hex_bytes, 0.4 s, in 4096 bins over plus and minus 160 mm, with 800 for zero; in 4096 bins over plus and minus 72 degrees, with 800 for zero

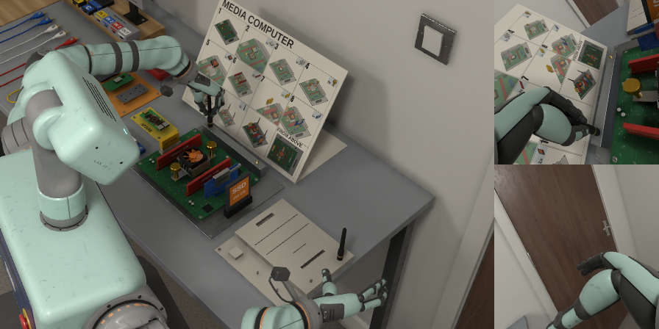R 194 1049 739, 34 34 87, 94 -11 -33, 81, tips 13 -10 103, 18 89 104, 3 90 105. L -82 1222 1358, -1 100 0, -100 -1 -6, 2, tips 13 -33 104, 18 -47 105, 4 -48 105. Base. Camera 1306, 1 72 69, 100 -1 0

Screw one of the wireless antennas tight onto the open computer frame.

7FD8058058008008000008008008008008008008008008007E57FB8028077FBC5BFFF7F883D81780A7BD81B7FB7EB80F800800800
